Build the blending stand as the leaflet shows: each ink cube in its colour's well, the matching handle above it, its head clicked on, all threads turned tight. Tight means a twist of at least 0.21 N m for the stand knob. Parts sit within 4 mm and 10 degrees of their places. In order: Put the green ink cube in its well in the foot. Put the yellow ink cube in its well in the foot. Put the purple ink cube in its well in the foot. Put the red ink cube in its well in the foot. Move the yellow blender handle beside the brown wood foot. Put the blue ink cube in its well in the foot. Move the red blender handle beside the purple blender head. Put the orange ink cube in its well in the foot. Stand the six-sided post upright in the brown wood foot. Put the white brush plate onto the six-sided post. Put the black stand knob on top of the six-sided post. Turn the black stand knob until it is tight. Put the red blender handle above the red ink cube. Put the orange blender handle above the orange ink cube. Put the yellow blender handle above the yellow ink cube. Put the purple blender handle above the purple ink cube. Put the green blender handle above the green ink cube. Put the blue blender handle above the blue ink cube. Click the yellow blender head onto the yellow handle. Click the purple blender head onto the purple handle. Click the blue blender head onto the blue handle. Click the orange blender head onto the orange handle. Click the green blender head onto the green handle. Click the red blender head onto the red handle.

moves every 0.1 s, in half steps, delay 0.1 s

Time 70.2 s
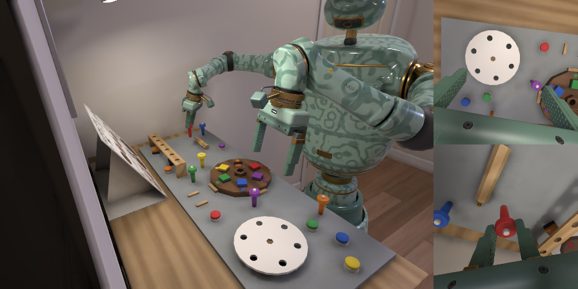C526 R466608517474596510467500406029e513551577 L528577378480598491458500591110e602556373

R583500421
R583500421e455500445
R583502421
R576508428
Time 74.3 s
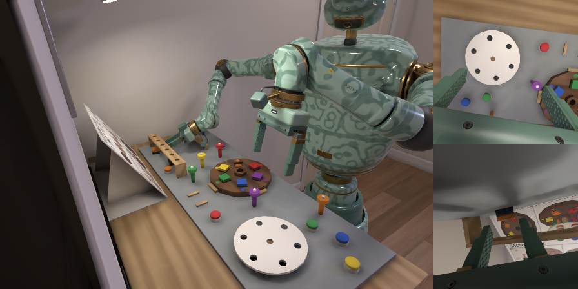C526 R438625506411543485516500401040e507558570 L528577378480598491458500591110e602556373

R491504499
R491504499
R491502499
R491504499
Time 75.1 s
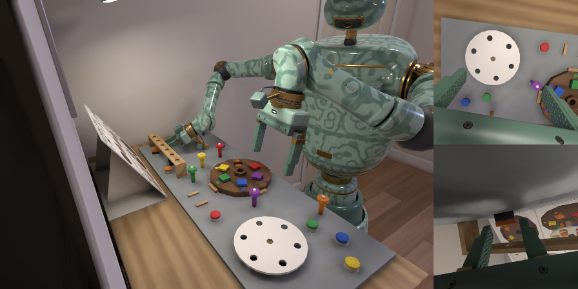C526 R434627505411543485516500401040e506560568 L528577378480598491458500591110e602556373

R489502498
R493504500499500497500
R491502499
R491502499
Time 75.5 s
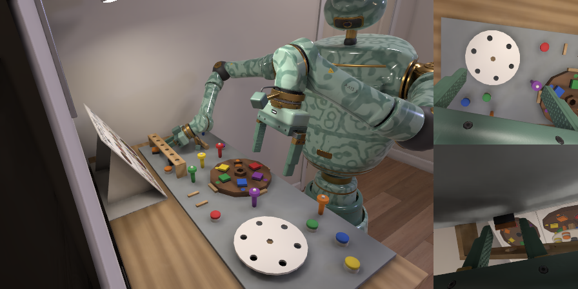C526 R432628505412544485516500401040e504560566 L528577378480598491458500591110e602556373

R491504499
R490504500
R491504499
R491504499
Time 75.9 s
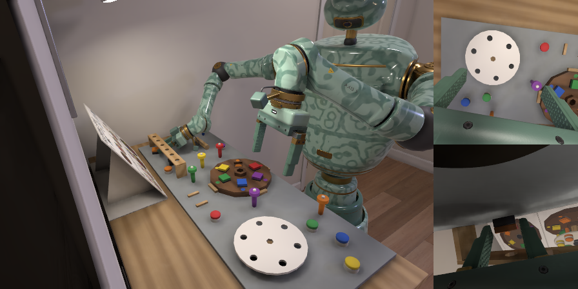C526 R429629505412544485516500401040e504560565 L528577378480598491458500591110e602556373

R489504498
hold
R497500501
hold
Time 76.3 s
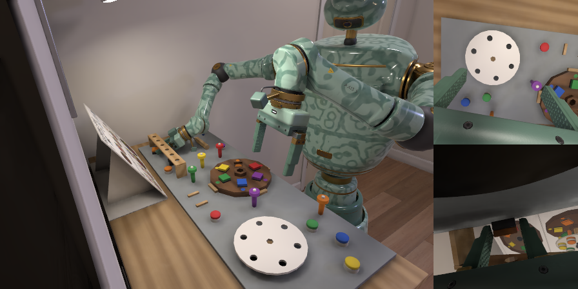C526 R427630504412544485516500401040e503561563 L528577378480598491458500591110e602556373

hold
R502498501500498500479
hold
hold
hold
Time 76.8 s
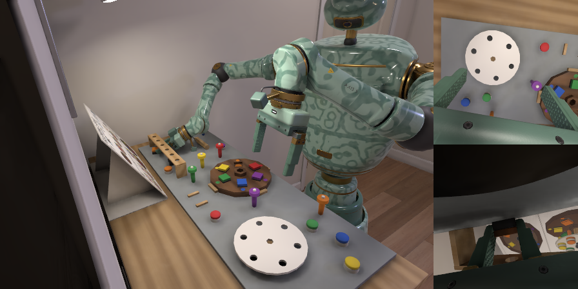C526 R427630504412544484517500402031e503561564 L528577378480598491458500591110e602556373

hold
R504494501
R513486502
R528486502
R547492503501500503500
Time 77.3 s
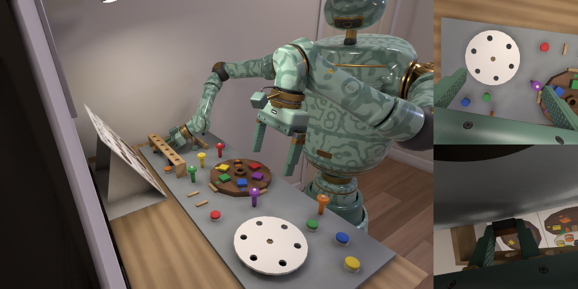C526 R429628505412544484517500402031e504560565 L528577378480598491458500591110e602556373

R555498504
R558498504
R554500503
R548504501
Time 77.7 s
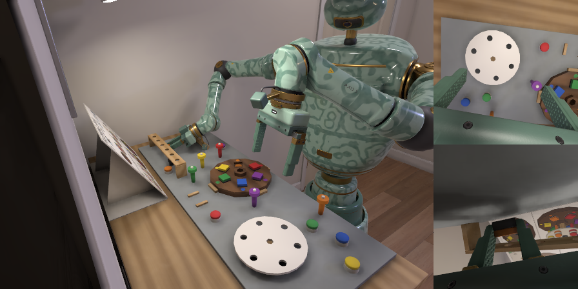C526 R441627505411543485517500401031e506559569 L528577378480598491458500591110e602556373

R532508503
R513510502
R504510501
R500504500
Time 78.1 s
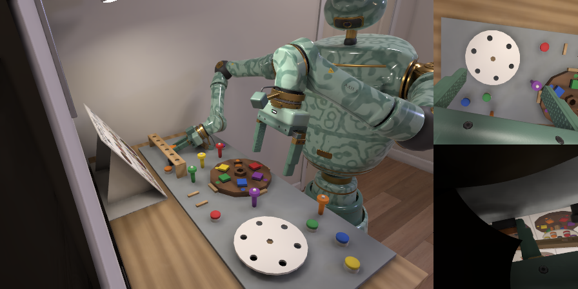C526 R446629506411543485517500401031e507559569 L528577378480598491458500591110e602556373

hold
hold
R500498500500500500515
hold
hold
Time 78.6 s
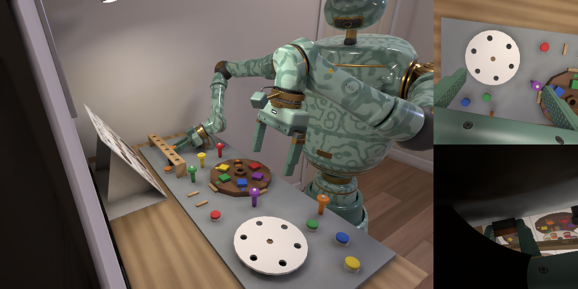C526 R446630506411544485517500401036e507560569 L528577378480598491458500591110e602556373

hold
R503496502
R515480506
R522464518500502500500
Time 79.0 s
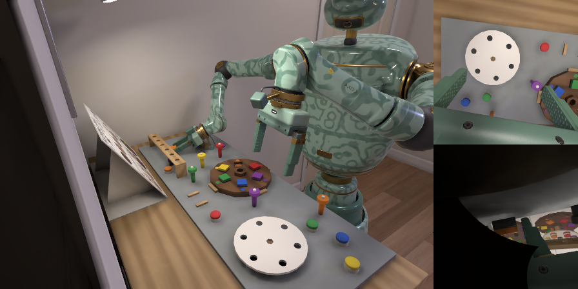C526 R447629506411544485517500401046e507560569 L528577378480598491458500591110e602556373

R514458546501510496500
R499458572500516493500
R487458590500522490500
R480458600500524490500
